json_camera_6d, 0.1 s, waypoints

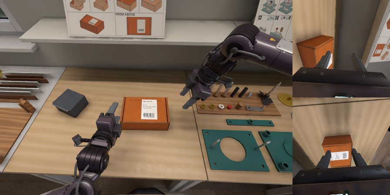R 160 9 584, -35 58 74, -1 78 -62, 60. L -120 58 557, 12 -55 83, 0 -84 -55, 60. Base. Head 0 51. Camera 646, 0 -63 -78
{"right": {"position": [0.160, 0.009, 0.584], "rotation": [0.938, 0.226, 0.264, -0.013, 0.782, -0.623], "gripper": 0.060}, "left": {"position": [-0.120, 0.058, 0.557], "rotation": [-0.993, -0.067, 0.095, 0.003, -0.836, -0.549], "gripper": 0.060}, "base": [0.000, 0.000, 0.000], "head": [0.002, 0.889]}

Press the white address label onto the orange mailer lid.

{"right": {"position": [0.169, 0.005, 0.581], "rotation": [0.939, 0.216, 0.266, -0.003, 0.782, -0.623], "gripper": 0.060}, "left": {"position": [-0.121, 0.057, 0.558], "rotation": [-0.993, -0.067, 0.097, 0.002, -0.835, -0.550], "gripper": 0.060}, "base": [0.000, 0.000, 0.000], "head": [0.004, 0.891]}
